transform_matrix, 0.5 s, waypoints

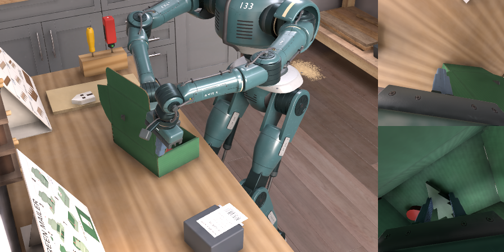R 511 19 816, -1 0 -100, -35 -94 1, 39. L 631 203 957, -1 -27 -96, -5 -96 27, 0. Base. Camera 1399 1190 1877, -55 -62 -56, -73 68 -2
right matrix: 0.937 -0.349 -0.006 0.511 -0.349 -0.937 -0.003 0.019 -0.005 0.005 -1.000 0.816; gripper: 0.039
left matrix: 0.999 -0.049 -0.013 0.631 -0.051 -0.962 -0.268 0.203 0.001 0.269 -0.963 0.957; gripper: 0.000
base: 0.000 0.000 0.000

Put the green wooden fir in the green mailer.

right matrix: 0.937 -0.348 -0.006 0.511 -0.348 -0.937 -0.002 0.018 -0.005 0.004 -1.000 0.813; gripper: 0.051
left matrix: 0.999 -0.048 -0.014 0.630 -0.050 -0.962 -0.267 0.202 -0.001 0.267 -0.964 0.957
